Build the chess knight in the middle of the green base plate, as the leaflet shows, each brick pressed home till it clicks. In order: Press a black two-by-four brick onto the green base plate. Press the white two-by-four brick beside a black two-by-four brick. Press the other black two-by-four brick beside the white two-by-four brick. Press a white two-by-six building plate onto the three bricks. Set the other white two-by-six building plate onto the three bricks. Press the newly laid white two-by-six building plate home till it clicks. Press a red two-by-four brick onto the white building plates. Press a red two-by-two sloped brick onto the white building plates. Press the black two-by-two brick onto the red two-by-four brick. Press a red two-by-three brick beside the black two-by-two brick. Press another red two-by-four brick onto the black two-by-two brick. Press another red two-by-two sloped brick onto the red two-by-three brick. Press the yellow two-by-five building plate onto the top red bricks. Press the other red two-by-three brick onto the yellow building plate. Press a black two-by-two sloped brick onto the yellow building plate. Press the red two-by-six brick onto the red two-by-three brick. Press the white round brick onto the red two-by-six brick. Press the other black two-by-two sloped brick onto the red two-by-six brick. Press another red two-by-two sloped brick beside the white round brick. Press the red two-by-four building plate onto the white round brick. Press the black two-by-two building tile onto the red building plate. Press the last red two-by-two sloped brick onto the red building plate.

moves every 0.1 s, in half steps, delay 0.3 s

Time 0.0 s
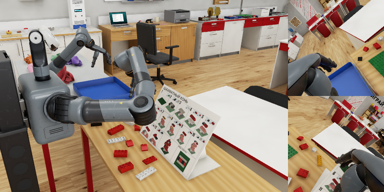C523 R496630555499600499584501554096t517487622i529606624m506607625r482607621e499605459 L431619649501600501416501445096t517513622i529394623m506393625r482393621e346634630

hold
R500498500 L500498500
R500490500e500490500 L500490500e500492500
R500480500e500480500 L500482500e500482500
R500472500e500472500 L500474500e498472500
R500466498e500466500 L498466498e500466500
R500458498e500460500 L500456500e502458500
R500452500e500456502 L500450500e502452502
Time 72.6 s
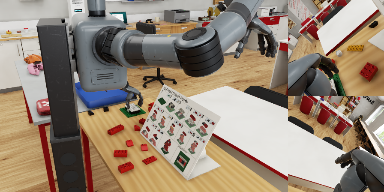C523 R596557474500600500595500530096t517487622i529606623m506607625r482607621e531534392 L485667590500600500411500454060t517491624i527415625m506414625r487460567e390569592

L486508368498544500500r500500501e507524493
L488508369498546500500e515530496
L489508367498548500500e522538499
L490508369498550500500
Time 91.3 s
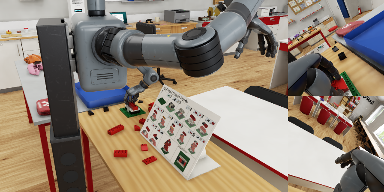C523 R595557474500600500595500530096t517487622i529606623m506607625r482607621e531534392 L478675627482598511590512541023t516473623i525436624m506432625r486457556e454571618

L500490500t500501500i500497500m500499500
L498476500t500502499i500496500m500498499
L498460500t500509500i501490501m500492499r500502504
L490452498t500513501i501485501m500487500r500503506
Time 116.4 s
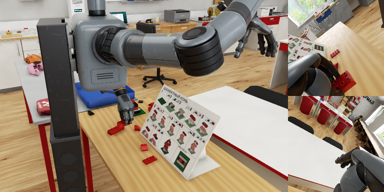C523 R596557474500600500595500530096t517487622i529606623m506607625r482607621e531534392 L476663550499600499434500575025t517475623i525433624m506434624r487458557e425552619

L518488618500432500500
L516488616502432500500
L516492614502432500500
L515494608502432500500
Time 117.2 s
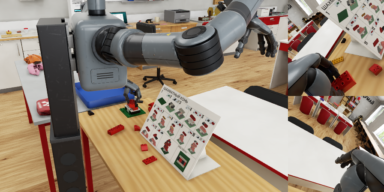C523 R596557474500600500595500530096t517487622i529606623m506607625r482607621e531534392 L484658598500600499401500487025t517475623i525433624m506434624r487458557e425532618

L500518536502474500500
L501522518502486500500
L501520506
L500512500
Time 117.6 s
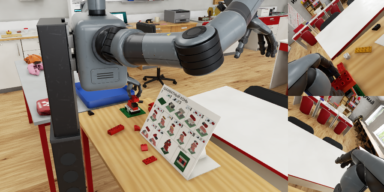C523 R596557474500600500595500530096t517487622i529606623m506607625r482607621e531534392 L485659613500600499411500455025t517475623i525433624m506434624r487458557e425534618

hold
Lt505470489r500499499
hold
hold
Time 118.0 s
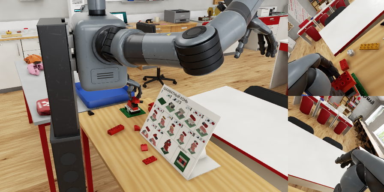C523 R596557474500600500595500530096t517487622i529606623m506607625r482607621e531534392 L486662615500600500413500451025t517475623i525433624m506434624r487458557e425537618

L498502500501504496500
L496504501501508494500
L496504501501508496500
L498506500
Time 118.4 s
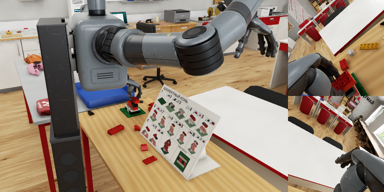C523 R596557474500600500595500530096t517487622i529606623m506607625r482607621e531534392 L486662614500600500413500452025t518475623i525433624m506434624r486457556e425538618

L500508498
L500508500
L500506502
L500508500
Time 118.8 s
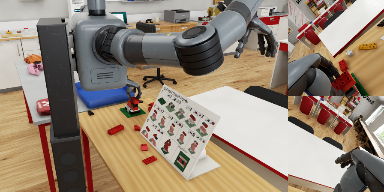C523 R596557474500600500595500530096t517487622i529606623m506607625r482607621e531534392 L485663614503600501411503455025t518475623i525433624m506434624r486457556e425538618

L498512498
L496516497
L496520497
L496524497t502470490m500515494
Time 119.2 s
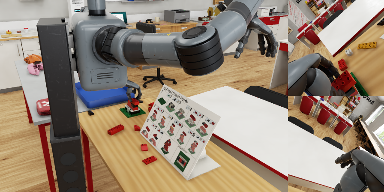C523 R596557474500600500595500530096t517487622i529606623m506607625r482607621e531534392 L485665615503600501411503455025t518475623i525433624m506434624r486457556e424540619

hold
hold
L496510499
L498496500
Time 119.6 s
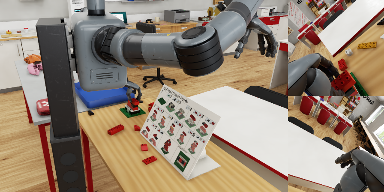C523 R595557473500600500595500530096t517487622i529606623m506607625r482607621e531534392 L485665614503600501411503455025t517475623i525433624m506434624r486457556e424541619

L500490500
L500486500
L500490500500500498500
hold
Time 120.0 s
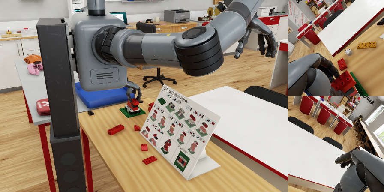C523 R596557474500600500595500530096t517487622i529606623m506607625r482607621e531534392 L485665615502600500411502455026t516476623i525433624m506434624r486457556e424540619

L500498500
hold
hold
L500500500
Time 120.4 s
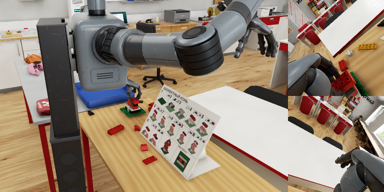C523 R596557474500600500595500530096t517487622i529606623m506607625r482607621e531534392 L485664614503600500411503455026t516476623i525433624m506434625r486457556e425539618

hold
L500502498
L500506500
L500508500
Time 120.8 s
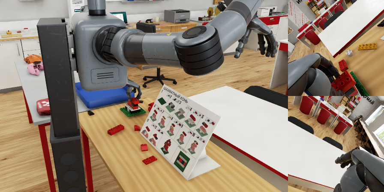C523 R596557474500600500595500530096t517487622i529606623m506607625r482607621e531534392 L485664615503600500411503455026t516476623i525433624m506434625r486457556e424539619

L498510500
L498512498
L496516497
L496520497t505469490i499514496
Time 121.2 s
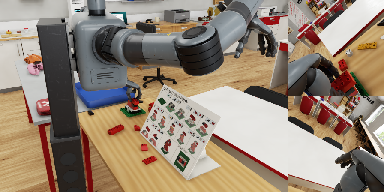C523 R596557474500600500595500530096t517487622i529606623m506607625r482607621e531534392 L485665615503600500411503455026t516476623i525433624m506434625r486457556e424541619

L496520499
hold
L496516497t504470490
hold
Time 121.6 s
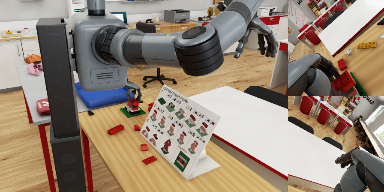C523 R595557474500600500595500530096t517487622i529606623m506607625r482607621e531534392 L485666614504600501411504455025t516475623i525433624m506434624r486457556e424542619

hold
L498508500t502484496i499507498m500508497
L498502500t501500500i500501500m500501500
L498500500t500501500i500499500m500499500
L498498500t500501500i500499500m500499500
L498488500t500501500i500498500m500498500
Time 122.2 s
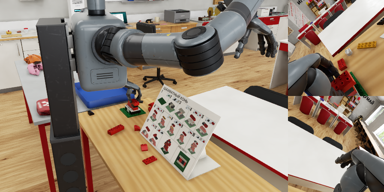C523 R595557474500600500595500530096t517487622i529606623m506607625r482607621e531534392 L485666614503600501411504455026t516475623i525433624m506434624r486457556e424542619

L500474500t500502500i500498500m500498500
L504462503t500508500i501491500m500491500r500501504
L511458508500498500500t500512500i501486500m500486500r500503506
L527464524500494502500m500487500r500503507
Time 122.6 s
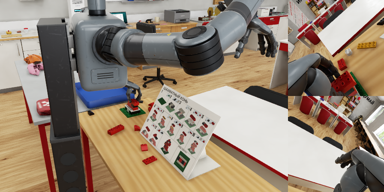C523 R596557474500600500595500530096t517487622i529606623m506607625r482607621e531534392 L485664615503600501411503455031t516478623i526430624m506431625r486457556e424538618

L543478545500488502500r500501505
L560500568500482502500r500500504
L570522580500478502500
L570544582500478502500r500500502
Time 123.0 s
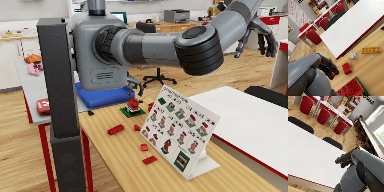C523 R596557474500600500595500530096t517487622i529606623m506607625r482607621e531534392 L488657617503600501412503453054t516488623i527418624m506418625r487460562e425532618

L565560573500478502500
L558564558500482502500
L546558542502486502500e540572502
L528546525504490501500e534548501
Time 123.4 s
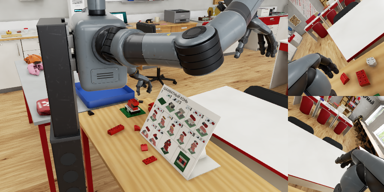C523 R596557474500600500595500530096t517487622i529606623m506607625r482607621e531534392 L502661633501600500419501441058t516491623i527416624m506416625r487460566e428543620

L518534513502492500500e519538497
L507518507e507524497
L500506502e500508498
Le500502500
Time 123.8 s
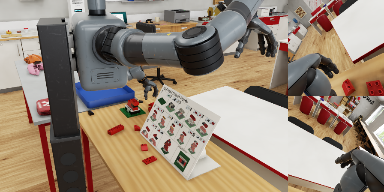C523 R596557474500600500595500530096t517487622i529606623m506607625r482607621e531534392 L512674643500600500427500432058t516491623i527416624m506416625r487460567e436560620

hold
hold
L505508497t501496500i500503500m500503500
L507518491t501494500i499506500m500505500
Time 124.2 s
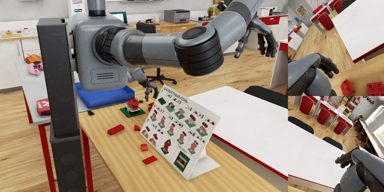C523 R596557474500600500595500530096t517487622i529606623m506607625r482607621e531534392 L512675644500600500428500431058t516491623i527416624m506416625r487460567e436561620

L506530491m500505500
L503536492t500495500i500505500m500505500
L503530494t500496500i500505500m500505500
L502520498t500496500m500505500
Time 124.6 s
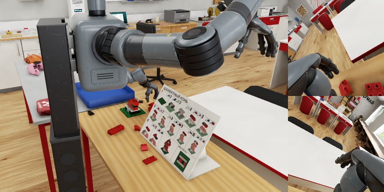C523 R596557474500600500595500530096t517487622i529606623m506607625r482607621e531534392 L514678643500600500428500431050t517486623i527420624m506419625r487460567e437564619

Lt500497500i500504500m500505500
Lt500497500i500504500m500505500
Lt500497500i500504500m500505500
Lt500496500i500504500m500505500
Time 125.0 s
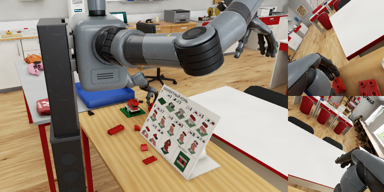C523 R596557474500600500595500530096t517487622i529606623m506607625r482607621e531534392 L514684642500600499428499431040t517482623i526426624m506425625r487460567e438569618

Li500504500m500505500
Lt500496500i500504500m500505500
Lt500501500i500504500m500501499
Lt500494499i500502500m500503499
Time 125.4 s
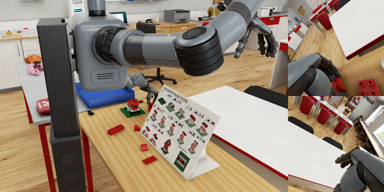C523 R596557474500600500595500530096t517487622i529606623m506607625r482607621e531534392 L514684642500600500428500431031t517478623i526431624m506431625r487460567e438569618

L500488500t501482496i500506498m500508497r500500498
L498474500t502471491i499511496m500513495r500500497
L488460498500502500500t503470490i499514496m500514494
L475452492500506500500t503470490i499515496m500516494r500500497
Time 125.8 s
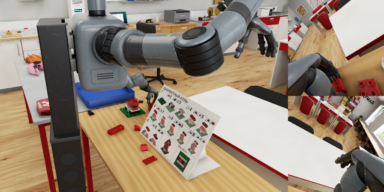C523 R596557474500600500595500530096t517487622i529606623m506607625r482607621e531534392 L514684642500600500428500431029t517479623i525433625m506433624r487460567e438569618

L456440481500512500500r500500497e467430507
L444432469500518500500r500500497e465416505
L439422452500520500500r500500497
L435422437498520500500
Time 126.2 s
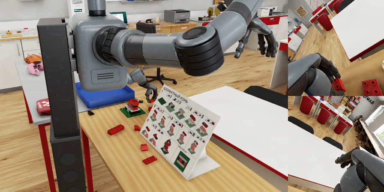C523 R596557474500600500595500530096t517487622i529606623m506607625r482607621e531534392 L510674641500600500426500433026t517475623i525433624m506434625r487460563e433557620

L435432437498516500500r500499497
L434450445498514500500
L437470462498512500500
L443488479498508502500t504470490r500499499
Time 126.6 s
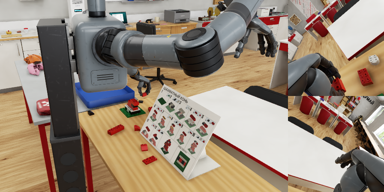C523 R596557474500600500595500530096t517487622i529606623m506607625r482607621e531535392 L499660632500600501418501443026t517476623i525433624m506434625r487460559e427540619

L455506491498504502500
L468520497498504500500
L482524499
L494518499
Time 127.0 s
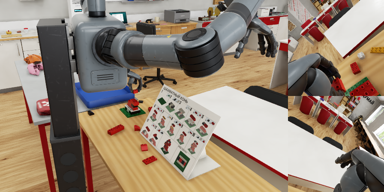C523 R596557474500600500595500530096t517487622i529606623m506607625r482607621e531535392 L484652622500600501413500450026t517476623i525433624m506434625r487458557e427525616

L500510500
hold
hold
hold
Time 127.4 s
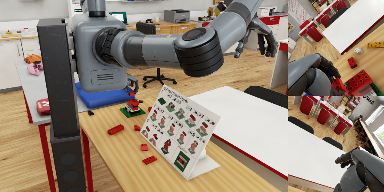C523 R596557474500600500595500530096t517487622i529606623m506607625r482607621e531535392 L481657622500600500412500452026t517476623i525433625m506434625r487458557e426529617

L500508500500502500500
L500516500498504500500
L500520500498504500500
L500518502500504498500
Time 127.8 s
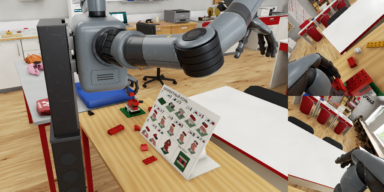C523 R596557474500600500595500530096t517487622i529606623m506607625r482607621e531535392 L481657622500600500412500452026t517476623i525433625m506434625r487458557e426529617

L500518498
L501518496
L501516496
L500516498
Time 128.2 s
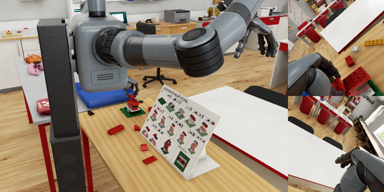C523 R596557474500600500595500530096t517487622i529606623m506607625r482607621e531535392 L481662622501600500411501454026t517476623i525433625m506434625r487458557e425534618

L500512500
L500510500
L498512500
L498514498
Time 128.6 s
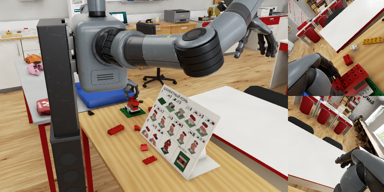C523 R596557474500600500595500530096t517487622i529606623m506607625r482607621e531535392 L481665622501600500411501454026t517476623i525433625m506434625r487458557e424538618

L496516499
L496518499498500502500
hold
hold
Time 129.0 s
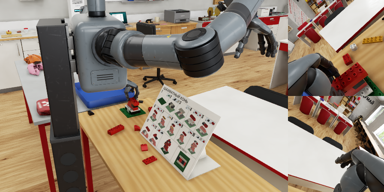C523 R595557474500600500595500530096t517487622i529606623m506607625r482607621e531535392 L481666622501600500411501454025t517476623i525433624m506434625r487458557e424539618

hold
L498506500t501484496i499507498m500508497
L498500500t500501500i500501500m500501500
Li500499500m500499500
L500498500t500501500i500499500m500499500
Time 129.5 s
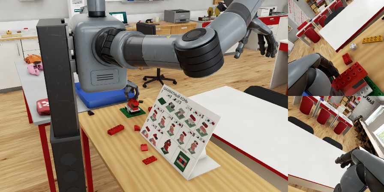C523 R595557474500600500595500530096t517487622i529606623m506607625r482607621e531535392 L481667622501600500411501455026t517476623i525433624m506434625r487458557e424539618

L500486498t500501500i500498500m500498500
L500474500t500502500i500497500m500497500
L500464500t500507500i501492500m500491500r500501504
L500460500t500508500i501491500m500490500r500502506
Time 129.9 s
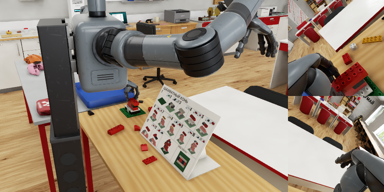C523 R596557474500600500595500530096t517487622i529606623m506607625r482607621e531535392 L481666622500600499411500455030t517478623i525432625m506432625r487458557e424539618

L500474500t500505500r500502506
L500492500r500500505
Lr500500504
L500500500i500499500
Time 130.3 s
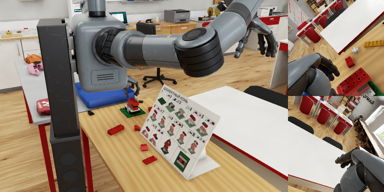C523 R596557474500600500595500530096t517487622i529606623m506607625r482607621e531535392 L481658622501600499411500454047t517486623i526422625m506422625r487460562e426530617

hold
Lt500503501i500496501m500504498
Lt500511501i501487501m500520488
Lt500520500i501483501m500532469
